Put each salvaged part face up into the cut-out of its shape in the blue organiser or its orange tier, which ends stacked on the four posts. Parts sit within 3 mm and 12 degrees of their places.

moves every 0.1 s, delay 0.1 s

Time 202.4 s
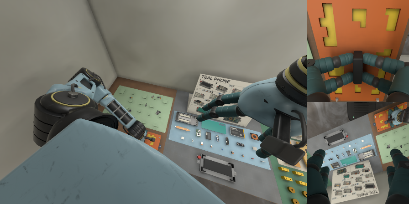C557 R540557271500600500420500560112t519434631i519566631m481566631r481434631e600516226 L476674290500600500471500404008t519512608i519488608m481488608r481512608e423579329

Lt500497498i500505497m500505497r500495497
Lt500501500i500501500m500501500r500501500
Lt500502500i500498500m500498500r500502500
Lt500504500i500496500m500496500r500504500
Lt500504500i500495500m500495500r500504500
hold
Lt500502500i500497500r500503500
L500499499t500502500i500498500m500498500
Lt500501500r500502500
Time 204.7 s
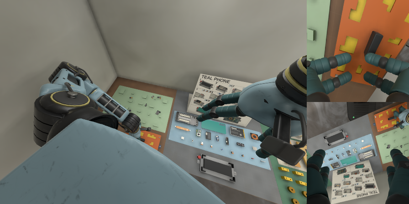C557 R540557271500600500420500560112t519434631i519566631m481566631r481434631e600516226 L467666298498600500508500400018t519517609i519483608m481483608r481517608e413570326

L449499548499439504500t500497498i500504498m500504498r500496498
L449499548498438503500t500500501i500499501m500499501r500501501
L449499549498438503500
L448499549498438503500
L448499549497438502500i500499501m500499501r500501501
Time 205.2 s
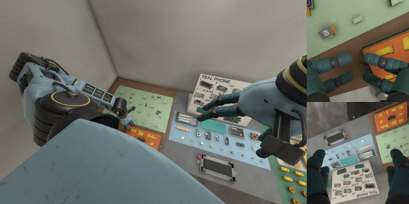C557 R541557271500600500420500560112t519434631i519566631m481566631r481434631e601516226 L448666317495600494578500438016t519516609i519484608m481484608r481516608e400556318

L448499549497438501500
L449499549497438500500
L449499549497438500500
L450499547497440500500
L452499545497443499500
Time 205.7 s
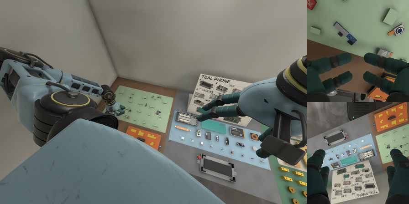C557 R541557271500600500420500560112t519434631i519566631m481566631r481434631e601516226 L428667336502599487599500515017t519516609i519483609m481483609r481517609e395549313

L457499539498449499500
L464499533499457498500
L474501524500469499500
L483504515500479499500
L491504508
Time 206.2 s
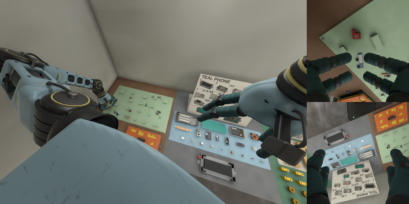C557 R541557271500600500420500560112t519434631i519566631m481566631r481434631e601516226 L414667350512599488572500569017t519516609i519483609m481483609r481517609e396550313

hold
hold
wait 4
L501499498
L501499497
hold
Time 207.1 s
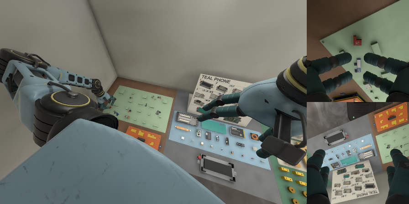C557 R541557271500600500420500560112t519434631i519566631m481566631r481434631e601516226 L412668351513599489568500574017t519516609i519483609m481483609r481517609e396551314

hold
hold
hold
L500507499
L500515498
L501523498
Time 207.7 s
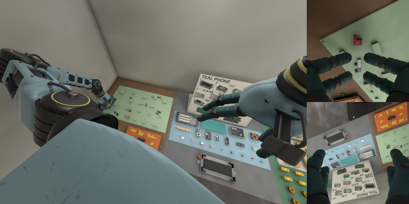C557 R541557271500600500420500560112t519434631i519566631m481566631r481434631e601516226 L413669351513599489568500574017t519516609i519483609m481483609r481517609e396551314

L501527497
L501523498
L501518497t500495500i500505500m500505500r500495500
L501511498
Li500505500
